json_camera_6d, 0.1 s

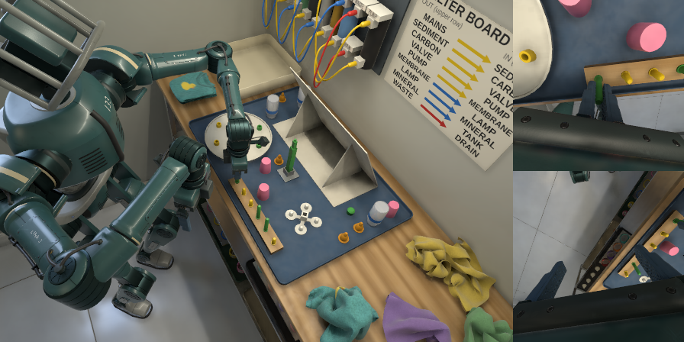R -152 89 900, -6 60 80, 28 -76 59, 110. L -63 9 1184, -6 60 80, 14 80 -59, 11. Base. Camera 1877, 6 -60 -80
{"right": {"position": [-0.152, 0.089, 0.900], "rotation": [-0.960, -0.255, 0.120, 0.275, -0.760, 0.588], "gripper": 0.110}, "left": {"position": [-0.063, 0.009, 1.184], "rotation": [0.988, -0.077, 0.136, 0.143, 0.798, -0.586], "gripper": 0.011}, "base": [0.000, 0.000, 0.000]}

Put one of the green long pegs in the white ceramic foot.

{"right": {"position": [-0.152, 0.089, 0.900], "rotation": [-0.960, -0.254, 0.121, 0.276, -0.760, 0.588], "gripper": 0.110}, "left": {"position": [-0.056, -0.017, 1.176], "rotation": [0.981, -0.112, 0.161, 0.186, 0.794, -0.579], "gripper": 0.000}, "base": [0.000, 0.000, 0.000]}
